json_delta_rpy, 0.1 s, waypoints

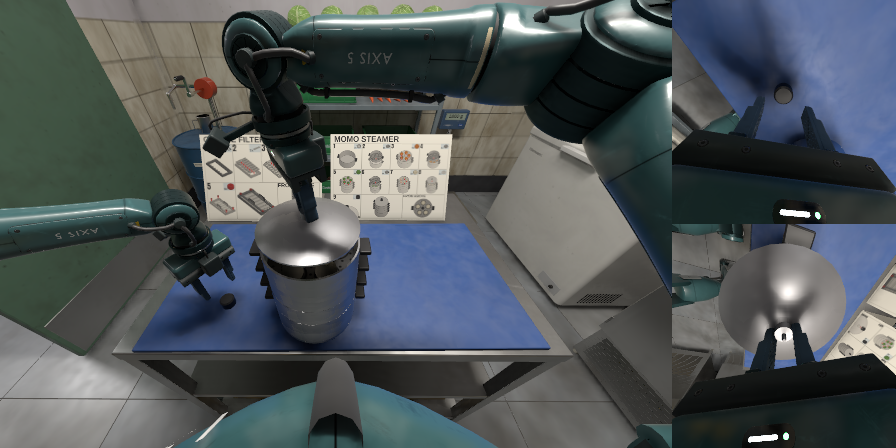R 414 48 306, 6 -12 -99, 89 46 -1, 23. L 418 269 91, 1 0 -100, 82 -58 1, 52. Base. Head 0 40. Camera 114 0 525, 77 0 -64, 0 -100 0

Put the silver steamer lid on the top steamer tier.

{"right": {"position": {"x": -0.3, "y": -0.8, "z": -6.0}, "rotation": {"roll": -0.2, "pitch": 0.0, "yaw": 0.1}, "grip": 0.14}, "left": {"position": {"x": 0.5, "y": -0.2, "z": 1.5}}, "base": {"forward": -0.1, "left": 0.1, "turn_left": 0.0}, "head": {"pan": -0.3, "tilt": 0.0}}
